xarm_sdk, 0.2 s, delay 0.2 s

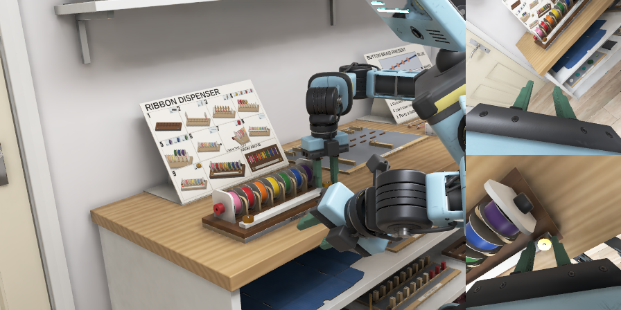R 436 -70 52, -1 0 -100, -79 -61 1, 33. L 371 448 146, 66 -56 -50, -69 -18 -71, 40. Base. Camera 218 1256 523, 32 -91 -28, -95 -31 -8
right.set_servo_cartesian([436.1, -70.3, 51.8, 179.7, 0.4, -52.2])
right.set_gripper_position(257)
left.set_servo_cartesian([370.7, 447.5, 146.2, -125.4, -30.1, -110.7])
left.set_gripper_position(310)
base.move(0.0, 0.0, 0.0)

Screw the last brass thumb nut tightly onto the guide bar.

right.set_servo_cartesian([435.4, -71.1, 54.5, 180.0, -0.1, -51.4])
right.set_gripper_position(86)
left.set_servo_cartesian([370.6, 447.5, 146.3, -125.4, -30.1, -110.7])
base.move(0.1, 0.2, 0.0)
